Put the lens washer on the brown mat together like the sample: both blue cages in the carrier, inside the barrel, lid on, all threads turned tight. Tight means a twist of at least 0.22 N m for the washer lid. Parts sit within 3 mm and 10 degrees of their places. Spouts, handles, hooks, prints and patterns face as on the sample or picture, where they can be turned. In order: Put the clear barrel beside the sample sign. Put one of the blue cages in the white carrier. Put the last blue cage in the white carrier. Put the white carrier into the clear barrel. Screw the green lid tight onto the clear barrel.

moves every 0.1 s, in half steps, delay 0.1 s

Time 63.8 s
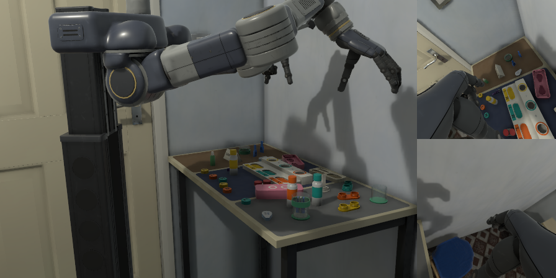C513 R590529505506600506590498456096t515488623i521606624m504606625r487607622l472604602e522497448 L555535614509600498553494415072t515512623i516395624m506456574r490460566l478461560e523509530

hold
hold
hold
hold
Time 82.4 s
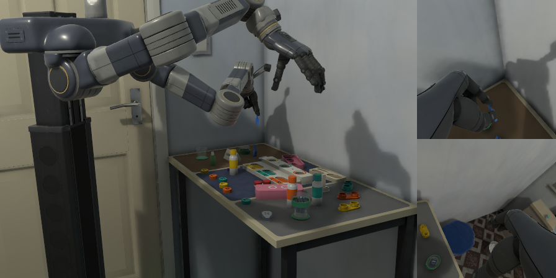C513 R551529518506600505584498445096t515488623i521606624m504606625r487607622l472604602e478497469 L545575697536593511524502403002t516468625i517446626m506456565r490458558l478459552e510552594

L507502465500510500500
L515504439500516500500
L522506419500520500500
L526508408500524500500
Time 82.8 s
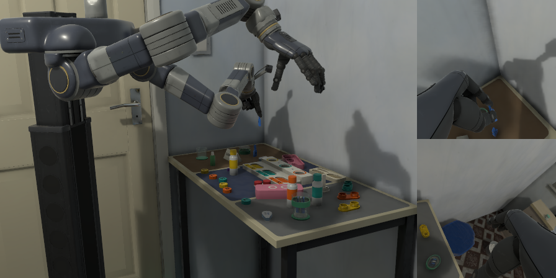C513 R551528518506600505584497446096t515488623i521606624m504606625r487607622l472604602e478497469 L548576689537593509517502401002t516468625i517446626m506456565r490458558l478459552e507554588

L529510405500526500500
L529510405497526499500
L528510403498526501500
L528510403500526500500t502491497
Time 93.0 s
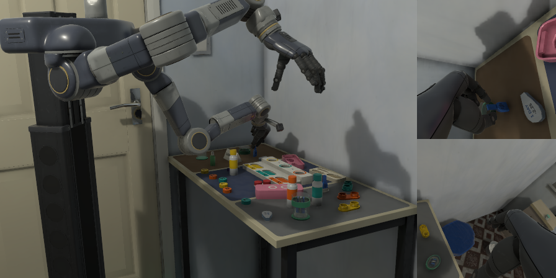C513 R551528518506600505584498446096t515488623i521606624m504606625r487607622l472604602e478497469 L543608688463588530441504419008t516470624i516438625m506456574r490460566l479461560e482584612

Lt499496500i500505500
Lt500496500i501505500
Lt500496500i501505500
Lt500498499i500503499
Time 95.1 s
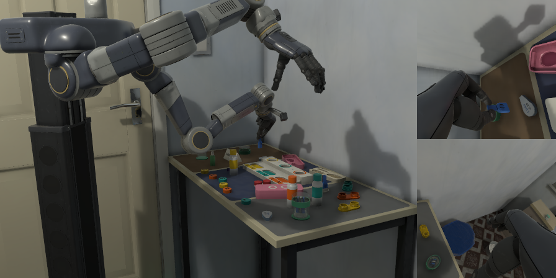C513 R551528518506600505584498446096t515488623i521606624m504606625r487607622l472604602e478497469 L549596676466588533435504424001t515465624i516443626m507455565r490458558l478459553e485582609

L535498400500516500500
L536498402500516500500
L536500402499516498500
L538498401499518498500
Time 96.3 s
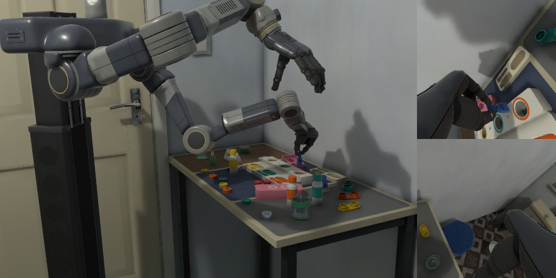C513 R551528518507600505584498445096t515488623i521606624m504606625r487607622l472604602e478497469 L575596609481588543411504454001t515465624i516443626m507455565r490458558l478459553e488577592

L536498402497516499500
L532506412497516499500
L527516425499514498500
L518526451499510498500
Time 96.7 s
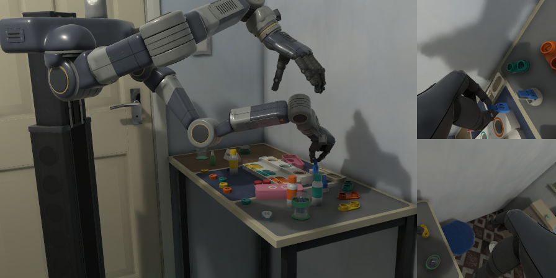C513 R551529518507600506584498445096t515488623i521606624m504606625r487607622l472604602e478497469 L583597589487589545406504465001t515465624i516443626m507455565r490458558l478459553e493570585

L508532477
L499524494
L498510501
hold
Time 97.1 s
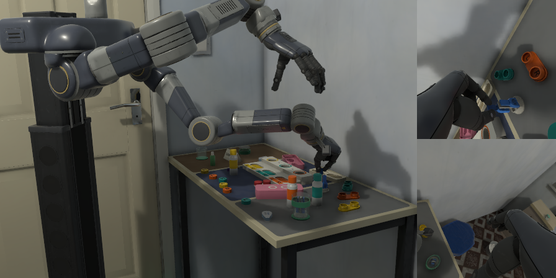C513 R551529518507600506584498446096t515488623i521606624m504606625r487607622l472604602e478497469 L585603584489589545405504468001t515465624i516443626m507455565r490458558l478459553e494568583

hold
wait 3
L497498503
hold
hold
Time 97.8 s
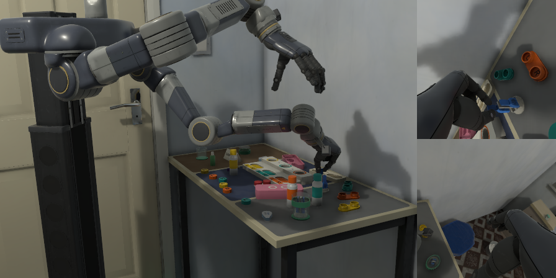C513 R551528518507600506584498445096t515488623i521606624m504606625r487607622l472604602e478497469 L585603584489589545405504468001t515465624i516443626m507455565r490458558l478459553e493568583

hold
L500502496
L501504491503502501500
L499506492
L498508494
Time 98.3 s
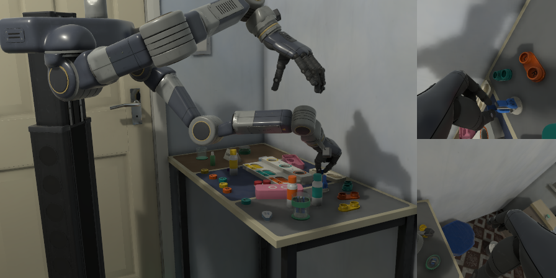C513 R551528518507600506584498446096t515488623i521606624m504606625r487607622l472604602e478497469 L586603583489588546405504469001t515465624i516443626m507455565r490458558l478459553e494568582

L497510497
L498510501
L498510501
L498508501
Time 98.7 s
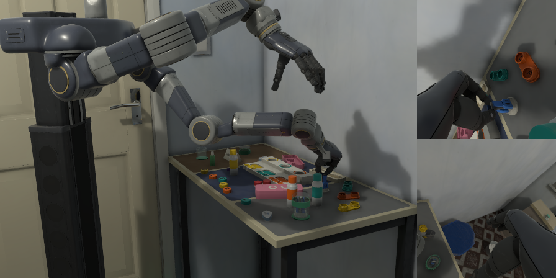C513 R551528518507600506584498445096t515488623i521606624m504606625r487607622l472604602e478497469 L586606582489588546405504469001t515465624i516443626m507455565r490458558l478459553e494567582

hold
hold
hold
Lt501494498i501505498
L496498502t500498499i500502499
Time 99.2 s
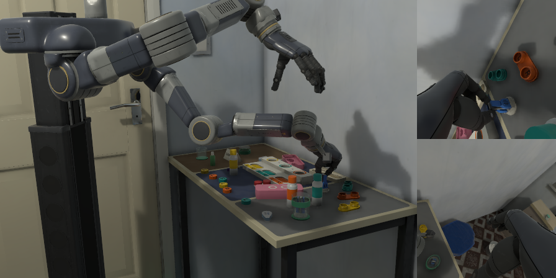C513 R551528518507600506584498446096t515488623i521606624m504606625r487607622l472604602e478497469 L586607582489588546405504469001t515465624i516443626m507455565r490458558l478459553e494567582

L498496501t500501500i500499500
Lt500502500i500498500
L498498496t500503500i500497500
L498500494t500504500i499496500
L499500494t500507500i499492500m500500502r500500502l500500502
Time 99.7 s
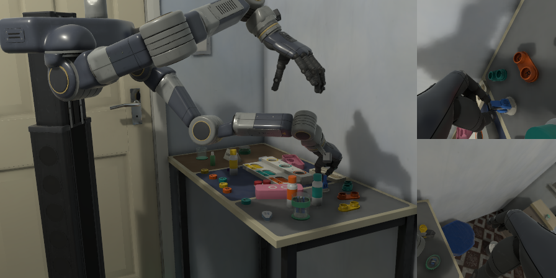C513 R551529518506600506584498445096t515488623i521606624m504606625r487607622l472604602e478497469 L586607582489588546405504469005t515468624i516441625m507455565r490458558l478459553e494567582

L499498494t500505500i499493500m500501506l500500503
Lm500500505r500501506l500501503
Lm500499504l500500503
Lm500500502r500501505
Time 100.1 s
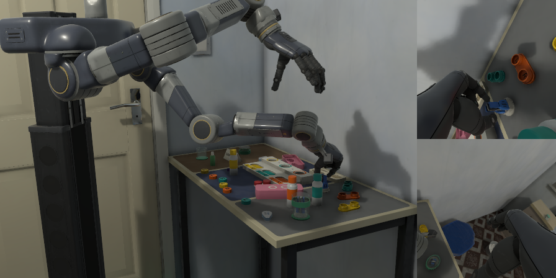C513 R551528518507600506584498446096t515488623i521606624m504606625r487607622l472604602e478497469 L586607580489588546405504469014t514473624i515433625m507456569r490459561l478460556e494566582

Lm500500502l500500502
hold
Lm499500502
Ll501501502
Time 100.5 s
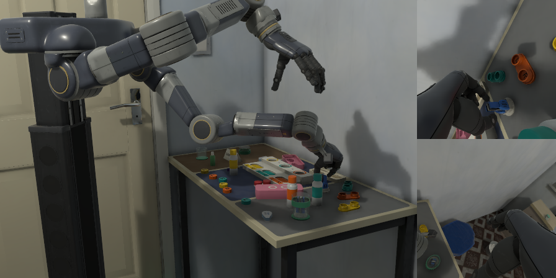C513 R551528518507600506584498446096t515488623i521606624m504606625r487607622l472604602e478497469 L586607580489588546405504469015t515474624i515433625m507456571r490460565l478460558e494566582

hold
Lm500500501
hold
Lm500501501
hold
L498500501500502500500t500495500i500505500
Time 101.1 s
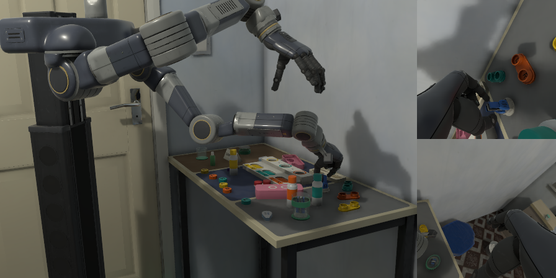C513 R551528518507600506584498446096t515488623i521606624m504606625r487607622l472604602e478497469 L586607580489588546405504469014t514474624i515433626m506456574r490460566l479461560e494566582

L498500501500506500500
L497498499500508500500t500495500i500506500
Lt501496500i501506500
L498498501500502500500t501496500i501506500
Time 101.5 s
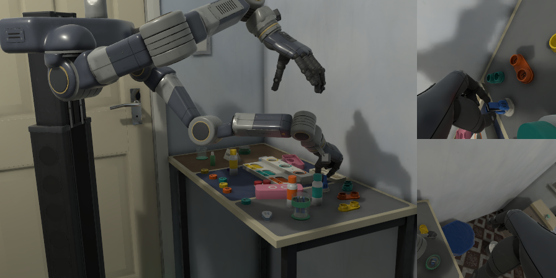C513 R551528518507600506584498446096t515488623i521606624m504606625r487607622l472604602e478497469 L586607580491588546404504473007t515469624i515438626m506457574r490460566l479461560e494568582

Lt500496500i501506500
Lt500499500i500502500
Lt500496499i500505498l500500499
Lt501491497i501509496m500500497r500500497l500500497
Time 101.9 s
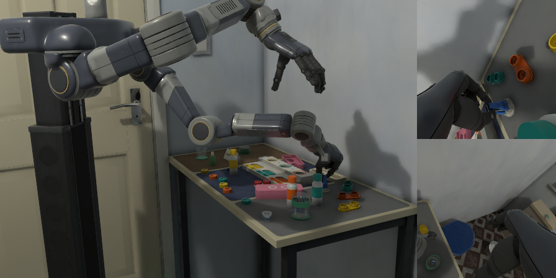C513 R551528518507600506584498445096t515488623i521606624m504606625r487607622l472604602e478497469 L586607580491588546404504473003t515467625i516441626m506457574r490460566l479461560e493568582

Ll501500497
L496494502t501490497i502509497m500500497
L496482502m500500497r500500497l501499497
L498464501m500500497
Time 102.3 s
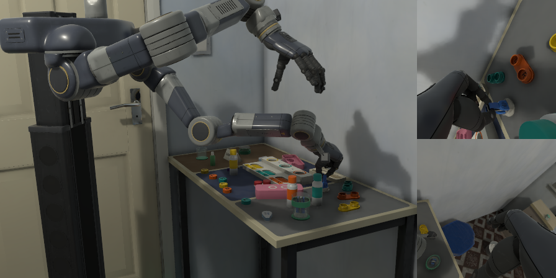C513 R551529518506600506584498445096t515488623i521606624m504606625r487607622l472604602e478497469 L586606580491588546404504473002t515466624i516442625m506456571r491460563l479461557e493568582

L491450508500498500500m500500497r500500497
L474448531500490500500m500500497r499500497l500500498
L456458556500482500500e488522518
L445476574500476500500m500500497r500499497l500500498
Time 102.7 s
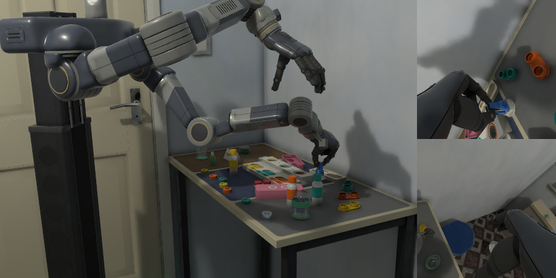C513 R551529518506600506584498446096t515488623i521606624m504606625r487607622l472604602e478497469 L582596585489588546405504468002t515466624i517442625m506456567r490460559l479460554e492568582

L437492581501474502500
L436496584503474501500m500500497l500499498
L436496584502474499500
L435496582500472500500m500499498r499499499
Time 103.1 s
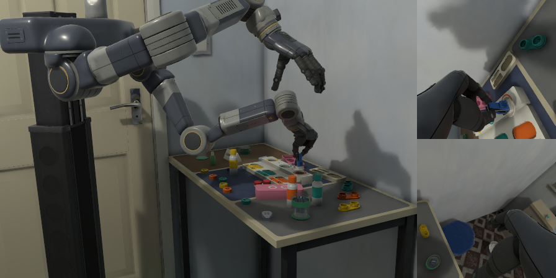C513 R551528518506600506584498446096t515488623i521606624m504606625r487607622l472604602e478497469 L569594602480588543413504451002t515466624i517442625m506456564r491459557l479459552e486576587

L435496582501472502500
L437494581501472502500
L435494582501472502500
L434496579501474502500
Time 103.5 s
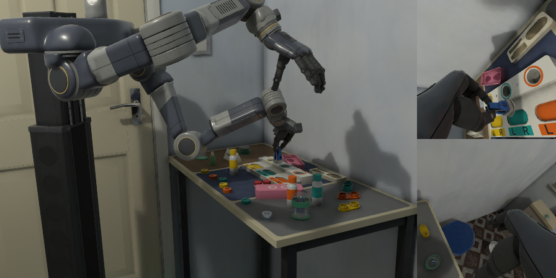C513 R551528518507600506584498446096t515488623i521606624m504606625r487607622l472604602e478497469 L554593620471588537426504433002t515466624i517442625m506455563r490458556l478459551e480582593

L432496579502474499500
L432496579502474499500
L431496577501474502500
L431494577501472502500
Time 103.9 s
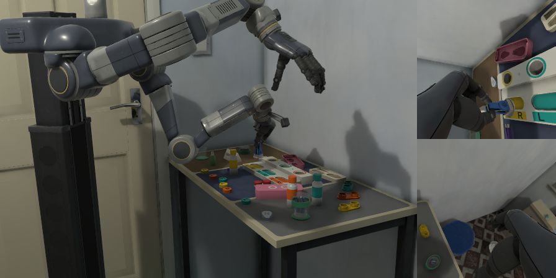C513 R551528518506600506584498446096t515488623i521606624m504606625r487607622l472604602e478497469 L539592638464588531440504420002t515466624i517442625m506455563r490458556l478459551e474586598

L428494576500472500500
L428496576500474500500
L428496575501474502500
L425496574503474501500
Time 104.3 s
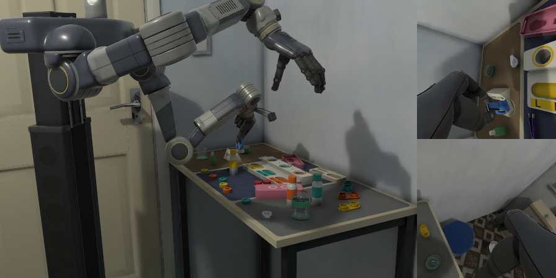C513 R551528518506600506584498446096t515488623i521606624m504606625r487607622l472604602e478497469 L523592655459588523458504409002t515466624i517442625m506455563r490458556l478459551e470588602

L425496574502474499500t502490497r500499499l500499500
L427494573500474500500
L427494573500474500500
L425496574500474500500e502500521
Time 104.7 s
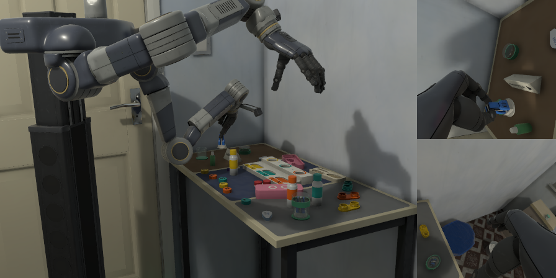C513 R551528518507600506584498446096t515488623i521606624m504606625r487607622l472604602e478497469 L507591671455588514478504403002t516466624i517442625m506455563r490457556l478458551e468589605

L426496571503474501500
L431498567503476501500
L441504556500480500500
L464516533500488500500
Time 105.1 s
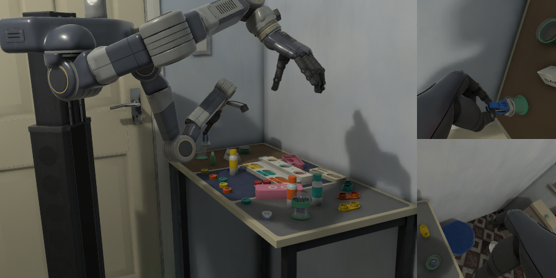C513 R551528518507600505584498446096t515488623i521606624m504606625r487607622l472604602e478497469 L491591686453588505497504400002t516466624i517442625m506455563r490457556l478458551e469589610

L484522513
hold
L497502499502500499500
hold
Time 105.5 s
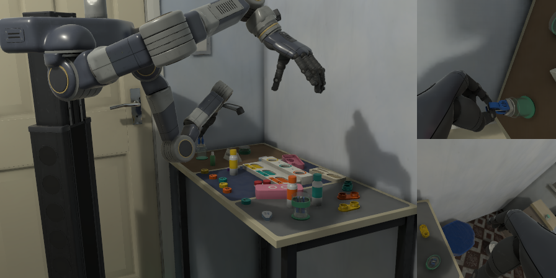C513 R551528518506600505584498446096t515488623i521606624m504606625r487607622l472604602e478497469 L488594689452588503500504400002t516466624i517442625m506455563r490457556l478458551e468589611

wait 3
L499498498
hold
hold
L498504496501498502500
L498510496502498504500
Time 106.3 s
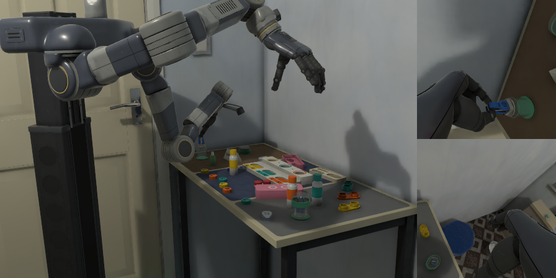C513 R551528518506600505584498446096t515488623i521606624m504606625r487607622l472604602e478497469 L488594689453588504500505400002t516466624i517442625m506455563r490457556l478458551e468589610

L499512498
L499514498
L497522499
L497530499
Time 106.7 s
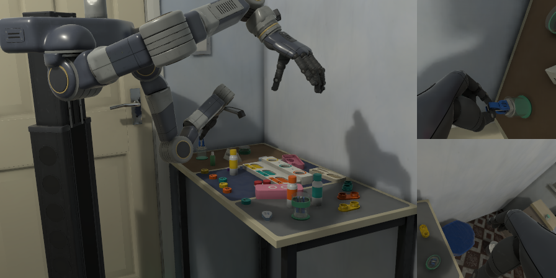C513 R551528518506600505584498446096t515488623i521606624m504606625r487607622l472604602e478497469 L488597688451587504501505400002t516466624i517442625m506455563r490457556l478458551e466590610

L497534499
L500532500
L498522501
L497514499
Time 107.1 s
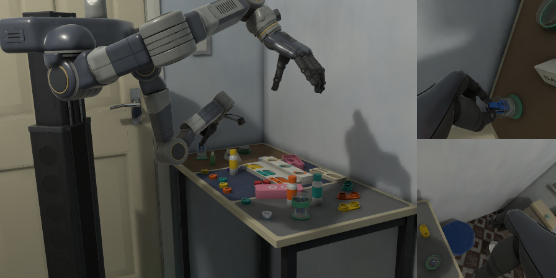C513 R551528518507600505584498446096t515488623i521606624m504606625r487607622l472604602e478497469 L488604688451587504501505400002t516466624i517442625m506455563r490457556l478458551e462591609

hold
hold
hold
Lt501495499i500504499
Lt499500500i500501500
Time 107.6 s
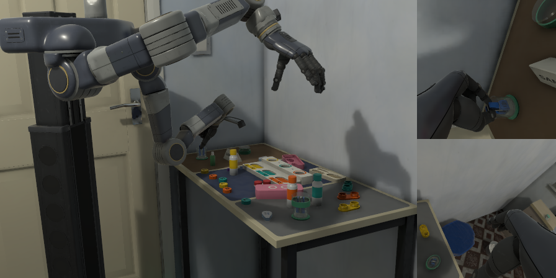C513 R551528518507600505584498445096t515488623i521606624m504606625r487607622l472604602e478497469 L488606688451587504501505400002t516466624i517442625m506455563r490457556l478458551e461591609

L497496499t500502500i500499500
Lt500503500i500498500
L498496501t501504500i500496500
L500490500t500507500i499491500m500500502r500501502l500501501
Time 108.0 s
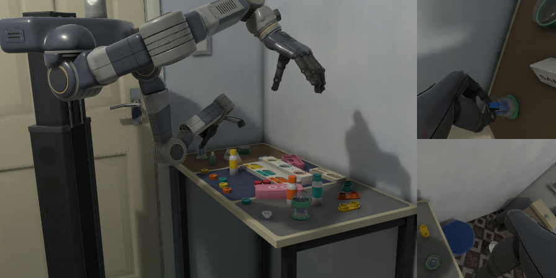C513 R551528518506600505584498446096t515488623i521606624m504606625r487607622l472604602e478497469 L488606688451587504501505400005t515468624i517441626m506455563r490457556l478458551e461591609

L499474498t500515500i499484500m500503504r500502506l501502505
L503460501499498498500t499521500i499478500m500501507r500501504l500501503
L521458508499492492500t499521500i499479500m500500506r500501503l501501506
L544464516500484485500m500500506r500501505l501501504
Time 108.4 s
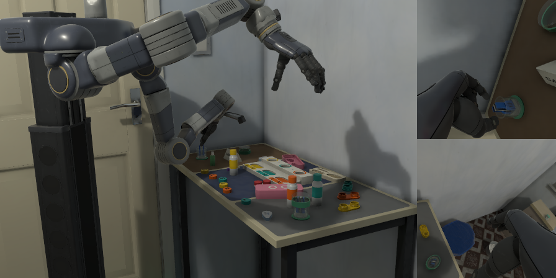C513 R551528518507600505584498446096t515488623i521606624m504606625r487607622l472604602e478497469 L489601688451587504502505400026t515482625i515425626m506457567r490459560l478460555e465590610

L560480522500480480500m500500505
L565492524501476478500r500500504l500500502
L565496524503476477500l500500501
L567498524504478474500
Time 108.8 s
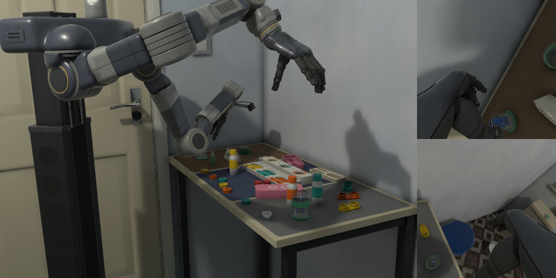C513 R552529518507600505584498445096t515488623i521606624m504606625r487607622l472604602e478497469 L501596693464593497517504402047t515496625i515411626m506457573r490460565l479461559e481584613

L567498524504476474500r500500501
L567498524505476476500
L566498522508478477500
L566504522508478477500
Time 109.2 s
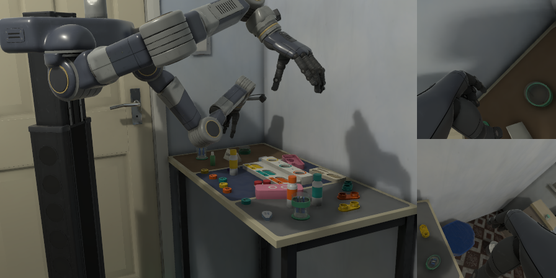C513 R551528518507600505584497445096t515488623i521606624m504606625r487607622l472604602e478497469 L518596698482598495535502406047t515496624i515411626m506457574r490460566l479461559e493576617

L558522519507480480500
L546540515508484483500
L525542509506490489500
L509532501e492508506
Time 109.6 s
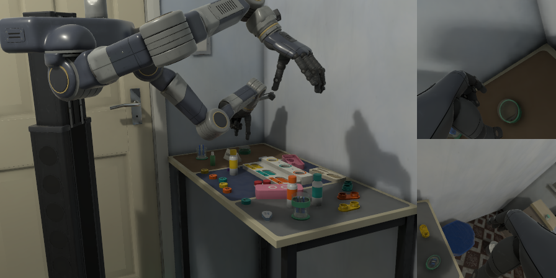C513 R551529518507600505584498445096t515488623i521606624m504606625r487607622l472604602e478497469 L531601703497600499549501413047t515496624i515411626m506457574r490460566l479461559e499571620

L499518498
hold
hold
hold
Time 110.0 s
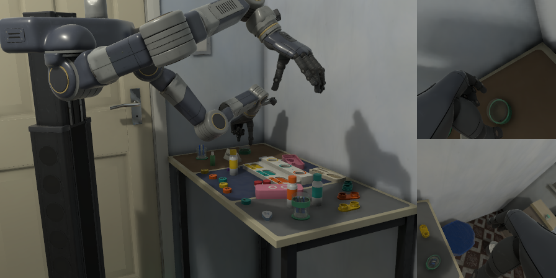C513 R551528518507600505584497446096t515488623i521606624m504606625r487607622l472604602e478497469 L533606703499600500551500414047t515496624i515411626m506457574r490460566l479461559e497572620

Li501498500m500500501
Lt500504500i502494500m499499512
Lt500509500i505489500m499485535
Lt500514499i506487499m499463547
Lt501512498i507489498m501442537
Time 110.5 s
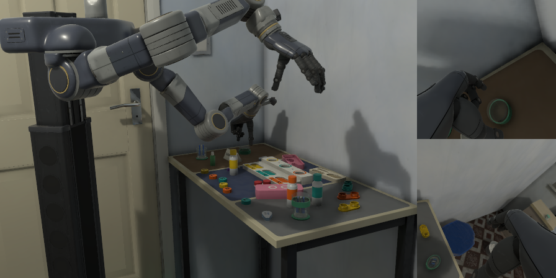C513 R551528518506600505584498445096t515488623i521606624m504606625r487607622l472604602e478497469 L533606703499600500551500414060t515502625i518402626m505452598r490460566l479461559e497572620

Lm501457518
Lm501472502
Lm501488499
hold
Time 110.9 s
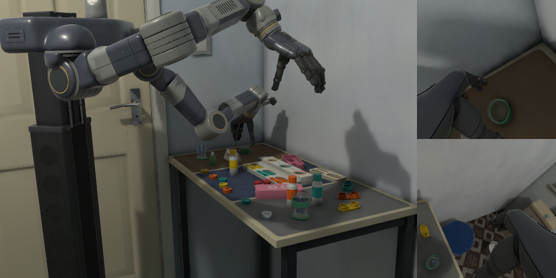C513 R551528518506600505584498446096t515488623i521606624m504606625r487607622l472604602e478497469 L533606703499600500551500414096t515512623i524397625m506399625r490460566l479461559e497572620

hold
Lm500499500
Lt499490502i500503500m500505500
L497502499t499489502i500504500m500506500
L497504499t500490501i500503500m500506500
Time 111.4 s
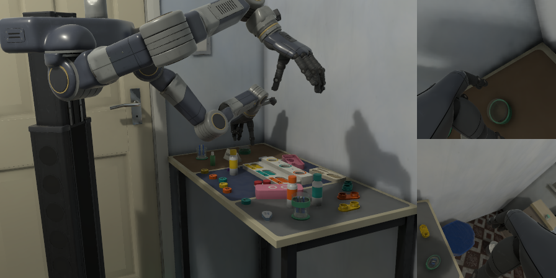C513 R551528518506600505584498446096t515488623i521606624m504606625r487607622l472604602e478497469 L533606703499600500551500414094t515508624i523400626m507396625r490460566l479461559e497572620

L497508499t500494500m500506500
L497510499499500498500t500495500i500496498m500506500
L497512499t500494500m500506500
L497514499t500494500i501491497m500505500
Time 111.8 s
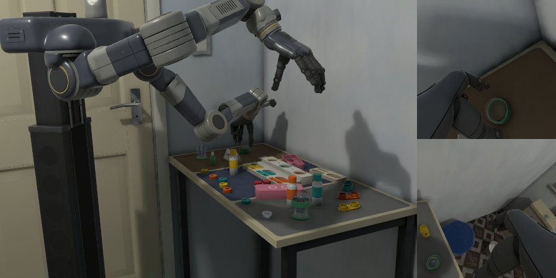C513 R551528518506600505584498446096t515488623i521606624m504606625r487607622l472604602e478497469 L533608703500600500551500414079t515498624i523405627m507404625r490460566l479461559e497572620

L497514499t500495500m500506500
L497514499t500495500m500505500
L497512499t500495500m500505500
L497512499t500495500m500505500
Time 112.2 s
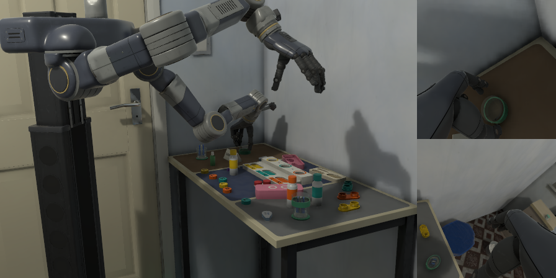C513 R551528518506600505584498446096t515488623i521606624m504606625r487607622l472604602e478497469 L533612703500600500551500414071t515492624i524401626m506411625r490460566l479461559e496573620

L497510499t500496500m500505500
L497506499t500496500m500505500
Lt500497500m500505500
L499498498t500497500m500505500
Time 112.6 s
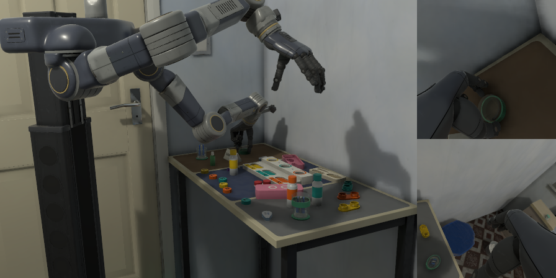C513 R551528518506600505584498446096t515488623i521606624m504606625r487607622l472604602e478497469 L533614704500600500551500414063t515487624i524401626m506417625r490460566l479461559e496574620

Lt500497500m500505500
Lm500505500
Lt500497500m500505500
L497498499m500505500
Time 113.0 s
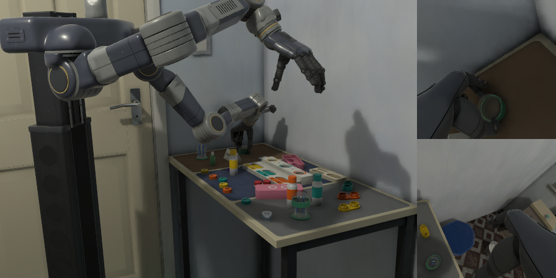C513 R551528518506600505584498446096t515488623i521606624m504606625r487607622l472604602e478497469 L533614703500600500551500414058t515484624i524401626m506422625r490460566l479461559e496574620

Lt500494499i500499500m500503499r500500499
Lt502476495i499509502m500510497r500500497l500500498
Lt503461488i499518503m499518494
Lt504460485i499520502m499522492r500500497l501500497
Lt502464486i499516500m499528490r500500497
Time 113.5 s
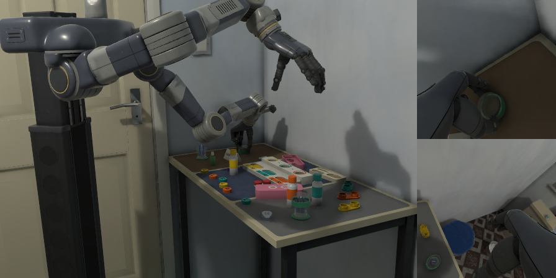C513 R551528518506600505584498446096t515488623i521606624m504606625r487607622l472604602e478497469 L533614703500600500551500414048t516478624i523409628m506421625r490460564l478461558e496574620

Li499510499m500532489r500500497l501499498
Lm500533488r500500497l501499498
Lt500466486r500500497l500500498
Lm500532489l500500498
